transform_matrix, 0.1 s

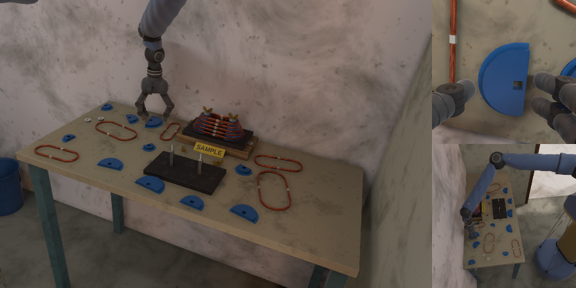R 874 -417 37, 0 0 -100, 12 99 0, 63, tips 0 -43 177, 15 42 178, -15 42 179. Base. Camera -435 -689 702, 86 0 -51, 5 -99 9
matrix: -0.993 0.119 0.002 0.874 0.119 0.993 0.002 -0.417 -0.002 0.002 -1.000 0.037; gripper: 0.063; thumb: 0.000 -0.043 0.177; index: 0.015 0.042 0.178; middle: -0.015 0.042 0.179
base: 0.000 0.000 0.000

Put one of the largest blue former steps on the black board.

matrix: -0.993 0.118 0.005 0.874 0.118 0.993 0.002 -0.417 -0.004 0.002 -1.000 0.022; middle: -0.015 0.042 0.178
base: 0.000 0.000 -0.001
